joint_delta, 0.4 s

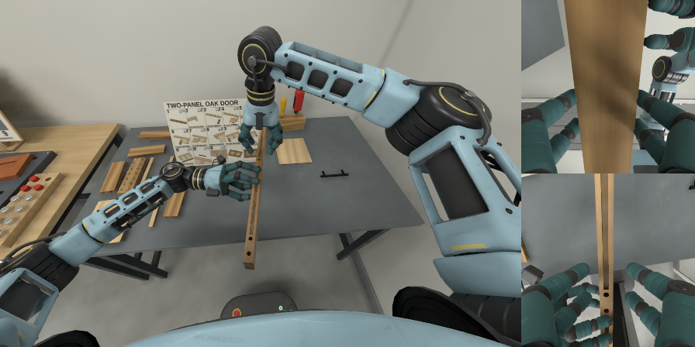R joints 98 20 -83 83 -84 101 -15, 493 -46 335, 0 0 -100, -18 -98 0, 37, tips 19 -27 131, 19 27 131, -19 27 131, -19 -27 131. L joints 39 42 -57 100 -36 54 -90, 405 -22 280, -19 -98 0, 0 0 100, 52, tips 19 32 130, 19 -36 131, -19 -36 131, -19 32 131. Torso joints 770. Base. Camera 131 -7 664, 62 -7 -78, -10 -99 0

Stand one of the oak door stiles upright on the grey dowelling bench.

R488499492500494492499501t500500500i500500500m500500500r500500500 L500500500501499499498485t500472491i500546481m500546480r500457482 B500500500
